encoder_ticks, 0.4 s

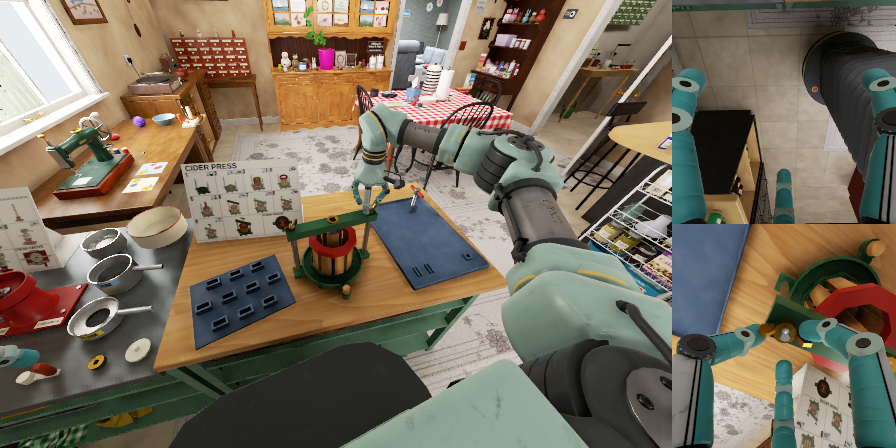R joints 93 45 -91 79 -124 111 95, 572 -303 247, 0 0 -100, 11 99 0, 38, tips 0 -27 146, 25 10 146, -23 14 147. L joints 102 78 -68 133 -125 149 -70, 292 384 364, 0 0 -100, 36 -93 0, 142, tips 0 82 147, 71 -41 147, -71 -41 147. Torso joints 429. Base. Head -22 43. Camera 104 -7 672, 67 -28 -68, -37 -93 2
3110,2561,1012,2952,642,3310,3127,38,0,-27,146,25,10,146,-23,14,147,3213,2933,1274,3558,622,3745,1254,142,0,82,147,71,-41,147,-71,-41,147,429,0,0,2048,1802,2539

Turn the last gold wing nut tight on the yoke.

3125,2558,1005,2943,648,3321,3092,40,0,-30,147,11,22,143,-25,14,147,3211,2933,1271,3553,620,3743,1250,142,0,82,147,71,-41,147,-71,-41,147,429,0,0,2047,1803,2539
